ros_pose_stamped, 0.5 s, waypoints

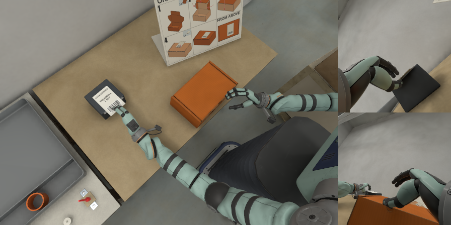R 362 -12 127, 48 80 -36, 59 1 81, 44, tips 13 11 104, 18 68 105, 4 68 105. L 645 319 79, 88 4 -46, -46 -2 -89, 15, tips 13 -27 103, 18 -54 104, 3 -55 104. Base. Camera 329 402 858, 21 -27 -94, -69 -72 5
right_pose: {position: {x: 0.3616, y: -0.0116, z: 0.1270}, orientation: {x: 0.419, y: 0.711, z: 0.564, w: 0.006}}
right_gripper: {position: 0.0441}
right_thumb: {thumb_x: 0.0128, thumb_y: 0.0109, thumb_z: 0.1043}
right_index: {index_x: 0.0175, index_y: 0.0677, index_z: 0.1053}
right_middle: {middle_x: 0.0036, middle_y: 0.0676, middle_z: 0.1053}
left_pose: {position: {x: 0.6447, y: 0.3186, z: 0.0794}, orientation: {x: -0.618, y: 0.592, z: -0.358, w: 0.374}}
left_gripper: {position: 0.0150}
left_thumb: {thumb_x: 0.0129, thumb_y: -0.0269, thumb_z: 0.1033}
left_index: {index_x: 0.0175, index_y: -0.0535, index_z: 0.1044}
left_middle: {middle_x: 0.0035, middle_y: -0.0555, middle_z: 0.1043}
base: {forward: 0.0000, left: 0.0000, turn_left: 0.000}

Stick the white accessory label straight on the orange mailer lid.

right_pose: {position: {x: 0.3617, y: -0.0115, z: 0.1269}, orientation: {x: 0.419, y: 0.711, z: 0.565, w: 0.006}}
right_gripper: {position: 0.0433}
right_index: {index_x: 0.0175, index_y: 0.0678, index_z: 0.1053}
right_middle: {middle_x: 0.0037, middle_y: 0.0665, middle_z: 0.1051}
left_pose: {position: {x: 0.6600, y: 0.3200, z: 0.0763}, orientation: {x: -0.616, y: 0.595, z: -0.358, w: 0.371}}
left_gripper: {position: 0.0078}
left_thumb: {thumb_x: 0.0134, thumb_y: -0.0296, thumb_z: 0.1030}
left_index: {index_x: 0.0175, index_y: -0.0499, index_z: 0.1042}
left_middle: {middle_x: 0.0034, middle_y: -0.0530, middle_z: 0.1045}
base: {forward: 0.0001, left: 0.0001, turn_left: 0.000}
